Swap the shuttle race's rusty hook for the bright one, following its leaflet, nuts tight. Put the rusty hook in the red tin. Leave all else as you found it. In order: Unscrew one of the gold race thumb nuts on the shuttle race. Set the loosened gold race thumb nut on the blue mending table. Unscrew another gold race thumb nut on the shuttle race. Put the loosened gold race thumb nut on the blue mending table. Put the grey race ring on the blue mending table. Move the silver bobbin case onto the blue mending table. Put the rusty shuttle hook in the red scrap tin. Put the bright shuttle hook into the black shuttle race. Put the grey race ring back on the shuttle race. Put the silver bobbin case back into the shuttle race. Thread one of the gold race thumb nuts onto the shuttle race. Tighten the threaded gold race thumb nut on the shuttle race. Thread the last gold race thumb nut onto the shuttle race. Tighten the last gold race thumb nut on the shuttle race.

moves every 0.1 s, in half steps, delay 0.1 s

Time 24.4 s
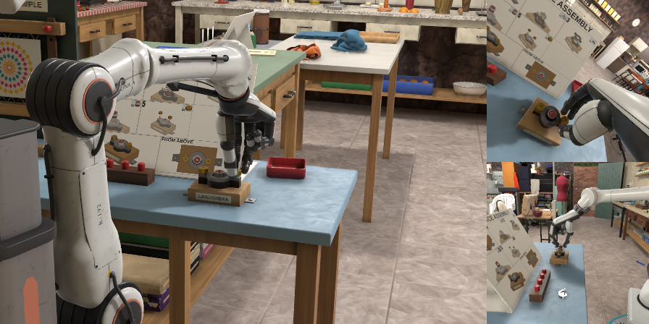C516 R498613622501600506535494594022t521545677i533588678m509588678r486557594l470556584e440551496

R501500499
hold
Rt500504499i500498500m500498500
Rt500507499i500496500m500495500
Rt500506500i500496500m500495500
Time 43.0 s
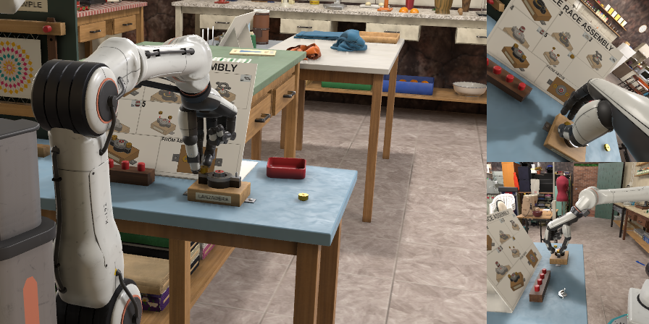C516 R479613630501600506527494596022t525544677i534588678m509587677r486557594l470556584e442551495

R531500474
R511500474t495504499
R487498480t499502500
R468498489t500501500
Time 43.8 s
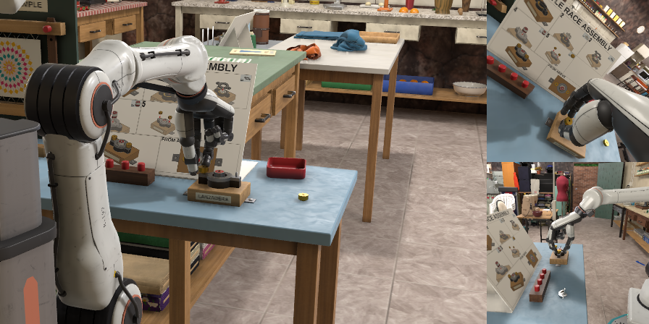C516 R476613627502600506527493596024t521545676i534587678m509593679r486557594l470556584e441552491

R534500499i500501500
R519500497m500495498
Rm500499500
Rm500501500
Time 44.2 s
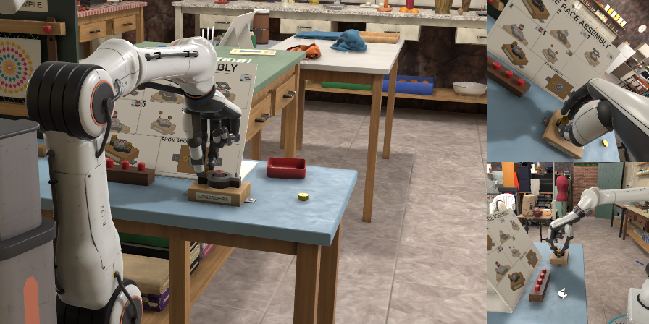C516 R480613627501600506527494596021t521545676i534588678m509586677r486557594l470556584e441552493

Rm500502501
hold
R500498500500502500500
R500498500500516500500
R499496499500534500500
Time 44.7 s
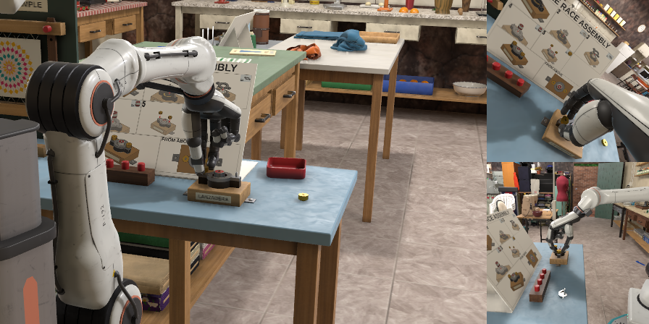C516 R480613627502600506529494595022t521545676i534588678m509588678r486557594l470556584e441552493

R499494499500546500500
R499494501500550500500
R499496501499556499500
R499496501499564499500
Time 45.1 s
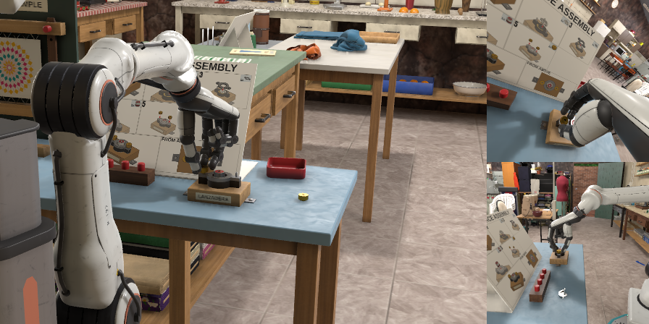C516 R480613627502600505560495580022t521545676i534588678m509588678r486557594l470556584e442552493

R500498503500570497500
R501500504497578497500
R498502504497582497500
R498506504497582500500
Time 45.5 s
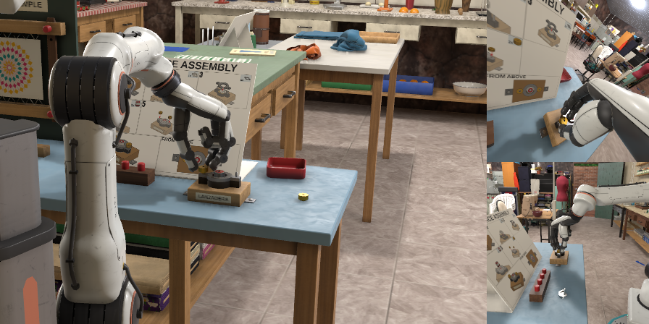C516 R480612627505600503594494535022t521545676i534588678m509588678r486557594l470556584e445551503

R500506503497558500500
R500506503496524498500
hold
hold
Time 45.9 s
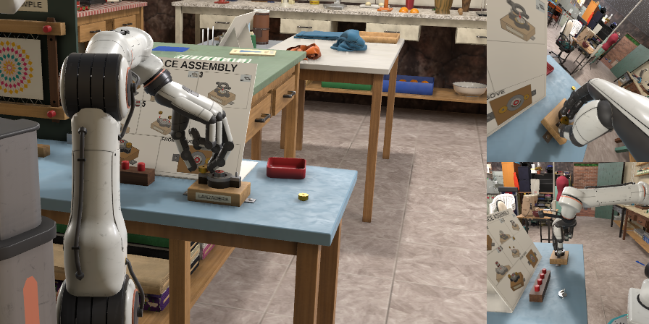C516 R480613628507600501600493501022t521545676i534588678m509588678r486557594l470556584e444552518

Rt500501500i500499500m500499500
R502498496499498501500t500505500i500495500m500495500
hold
R500498497501492501500t500504500i500495500m500494500
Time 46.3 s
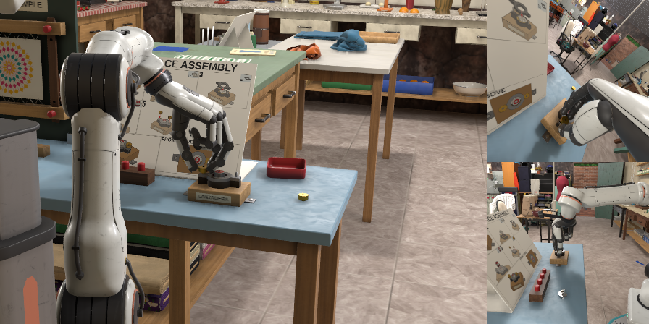C516 R480613628506600500600494503017t521548677i534585678m509586678r486557594l470556584e444552519

R500500497500460500500t500499500i500495500m500500499
R502500496500428500500t500503499i499499499m500497498
R500500494501414501500t501509498i499497499m499495498r500500497l501500498
R500498494503410503500t501515496i498495498m499493498r500500496l501500496
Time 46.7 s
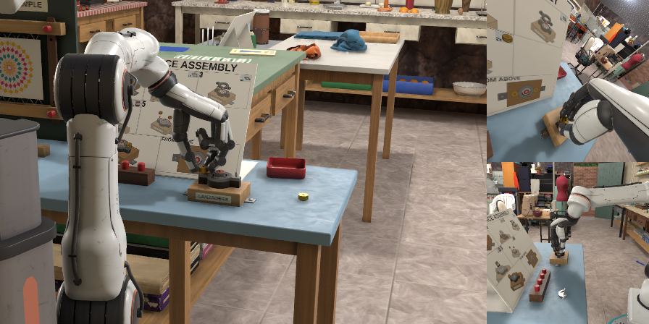C516 R480614628506600501592495539014t521548677i534583678m509584677r486557593l470556584e445551509

R500496494504424502500t501516495i499493498r500500496
R502498496504438502500t500515495i499492497m500493497r500500496l501501496
R502498496504444502500r500500496l501501496
R502496496504448502500m500492497r500501496
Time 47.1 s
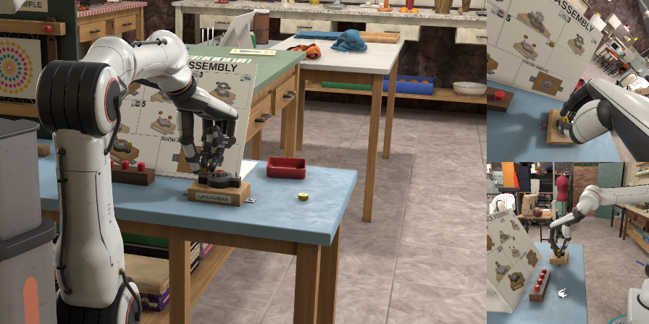C516 R480613627503600503558495582012t522550676i534583678m508584678r486557588l470557580e443551495

R503496497504450502500r500501496l500501497
R503496497501450501500t499514496r500501496l500501497
R503496497501452501500
R503496497503452503500r499501497l500501497
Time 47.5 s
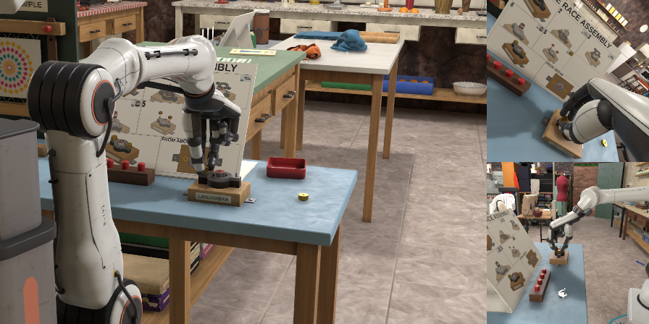C516 R480613627502600505522495597012t522550676i534583678m509584678r486558583l470558575e441552494

R501496499503452503500
R503496500501450501500r499502498
R503496500500446503500
R503496500500440503500
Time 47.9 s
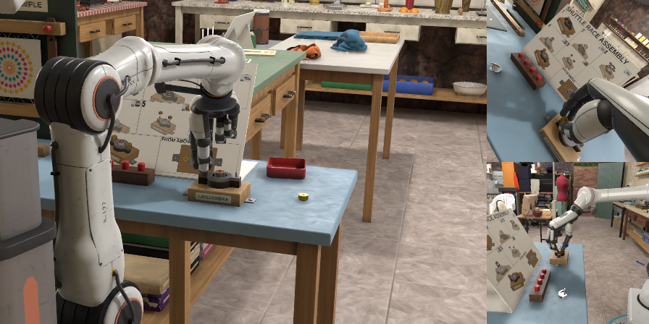C516 R480613627500600506485494599012t521550677i534582678m509584678r486559581l469559573e442551499

R503496500500436503500r500502498l500501499
R503496500500448503500
R501496499500476503500
hold
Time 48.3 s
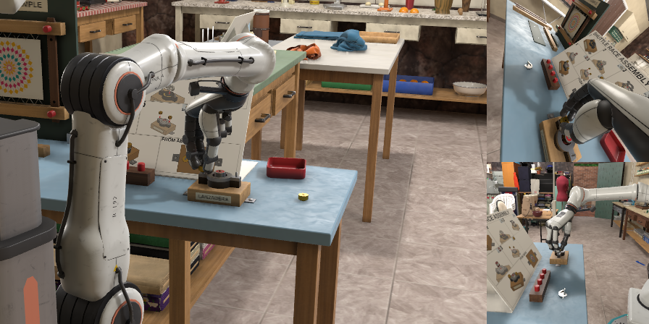C516 R481613627497600506447494585011t520550676i534582677m509584678r486561579l469560572e449551511

R500498500
R500498500499500501500t502510497i499497499m500494497
hold
hold
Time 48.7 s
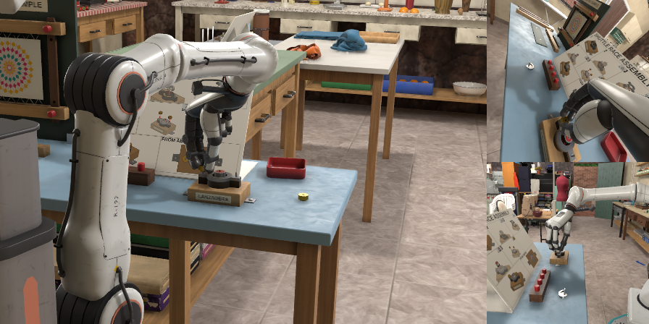C516 R481612628497600505447494584011t519550676i534581677m509584678r486561579l469560572e449551512

R500488497t502508498m500494498
R506476497500502500500t502507498i499498500m500495498
R530468500499516499500
R558468501497530500500t502506498r500500501
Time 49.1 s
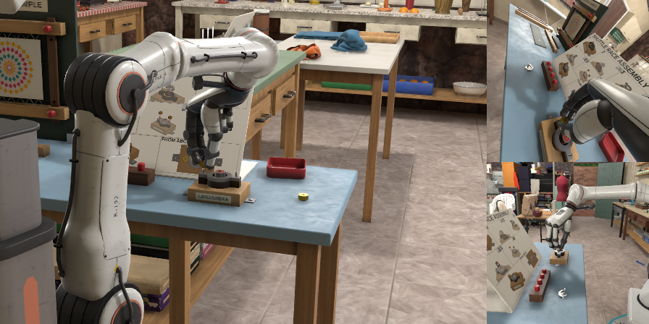C516 R482609627497600505449494586012t520550676i534582678m509584678r486561579l469560572e449551512

R583480502497536500500l501499501
R595498503499536499500t501507498
R599514502497536497500t501508498i499497499
R596528501497536497500r499500499
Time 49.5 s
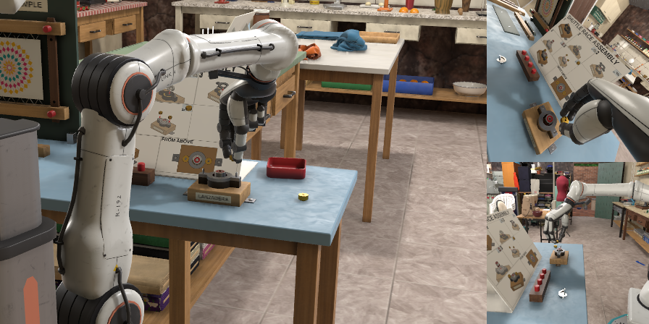C516 R501606628498600503474496596013t521550676i534582678m509584678r486561580l469559573e452552514

R585546501499532496500l500500499
R571560500499530496500
R551568499500524497500
R527566500500516497500
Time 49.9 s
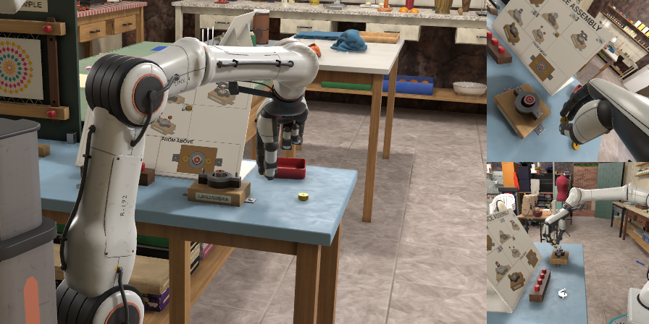C516 R518617629498600501497498600012t521550676i533582678m509584678r485561579l469559572e456552517

R509548498
R500528497
R499512499
R499502499t501505499i500498499m500496499r500500501l501500501
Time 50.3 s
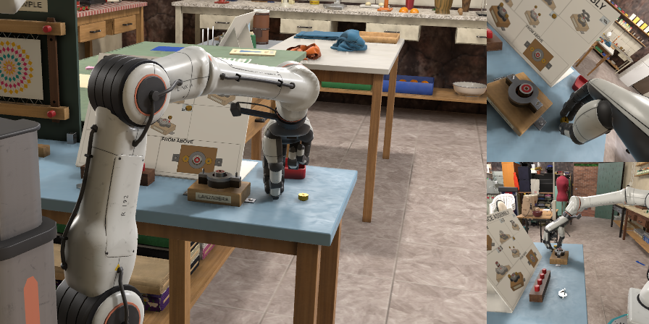C516 R520627629499600501502499600012t521550676i533582678m509584678r485561579l469559572e457553518

Rt501506499
R499502499500502500500t501507498
Rt501508497i499497499m500496498
R499500499
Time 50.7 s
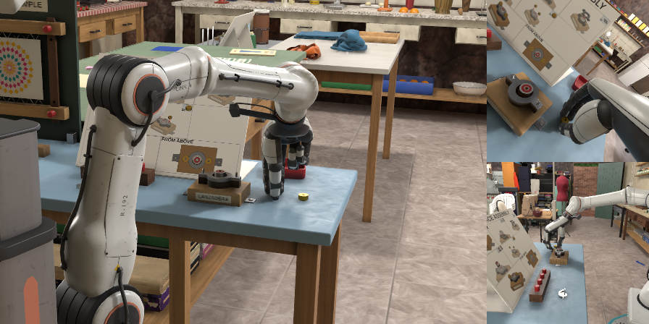C516 R520627629500600502503498600013t521549677i534582678m509584678r485561580l469559573e456553518

Rt501506499i499498500m500497499r500500499
Rt500502500i500499500m500499500
Rt500499501i500501500m500500501r499500500
R499500499500502500500t500499500m500501500r500500501
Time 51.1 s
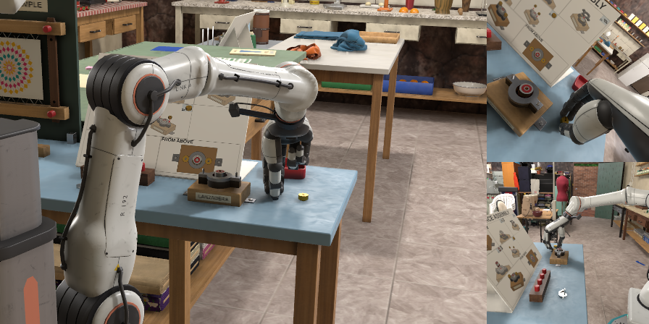C516 R520627629500600502503498600014t521548677i534582678m509584678r486560580l469559573e456553518

R499496499t500498500i500502500m500502500
R500484500500502500500t500498500i500503500m500503500
R500466500t500495500i500506500m500507500r500499502l500499502
R493442498500502500500t501490500i500511500m500511500r500500504l501497504
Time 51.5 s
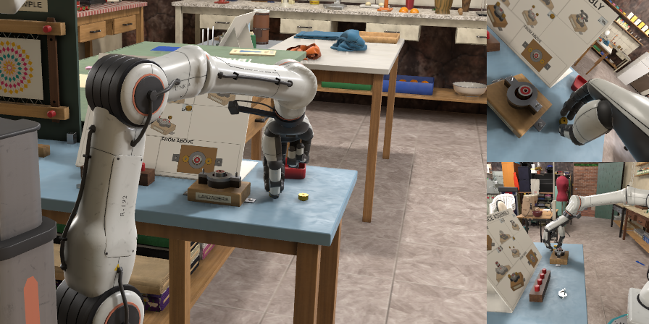C516 R520625629500600502504499600019t520546677i534585678m509587679r486560581l469559573e456553518

R483424496500506500500t501485499i500515500m500514499r500500506l500498504
R462418494500510500500t501483499i500518500m500516499r500499504l502497505
R441426492499512499500t500484500i500517500m500515500r500499503l502498504
R425448490499514499500r500500503l501498504
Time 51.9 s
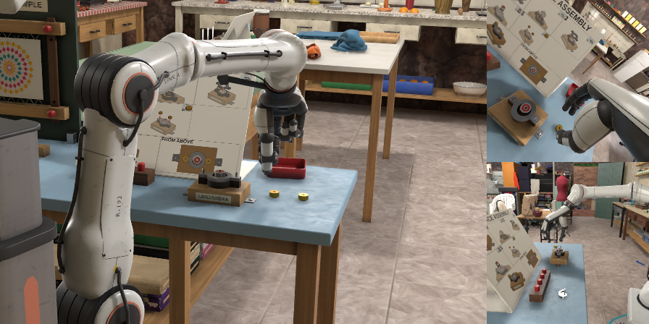C516 R514609628500600502510498599053t521529676i534604678m509604678r486559587l470555579e453552514

R416466488499516501500m500505500r500500503
R413492488499516501500r500500503l500500502
R420512489497514500500r500500503l501501502
R442528493499512501500r500499502
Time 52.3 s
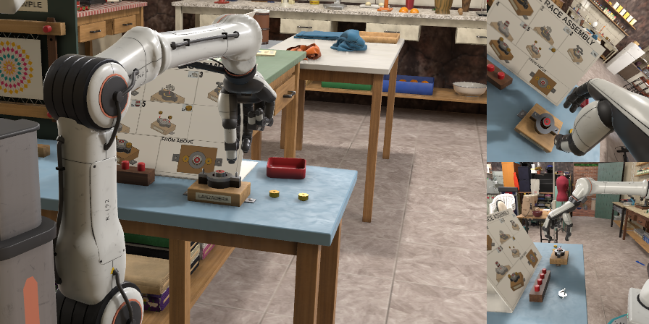C516 R496604626500600501522499598069t521521677i534612678m509611678r486559590l470554582e444551504

R466532496500508500500r500499502l500501502
R486522497
R496506498r500499501
Rr500499501
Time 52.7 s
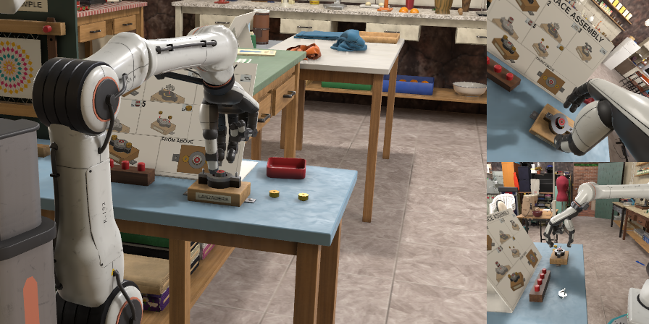C516 R489610625501600500527500596069t521521677i534612678m509612678r486558593l470555584e442551498

hold
R501500499
R503506500
R503514500499500501500
R501522499
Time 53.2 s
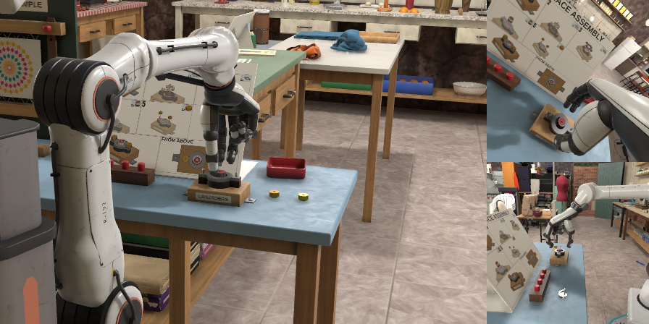C516 R490611625500600500527500596069t521521677i534612678m509612678r486557594l470555584e442551498

R500526497
R500524497
R500518500
R500512500
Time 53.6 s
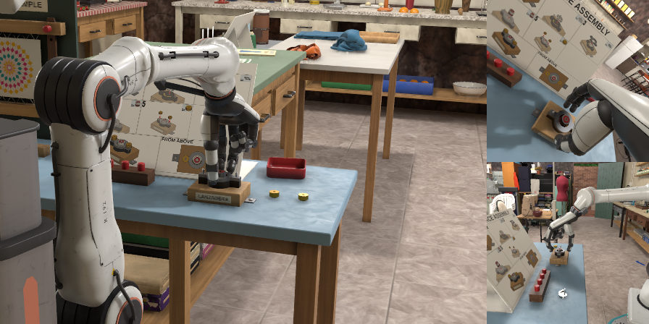C516 R490616625500600499527501596069t521521677i534612678m509612678r486557594l470555584e442551499

R499508499
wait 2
R501498499
hold
Rt500503500i500497500m500497500
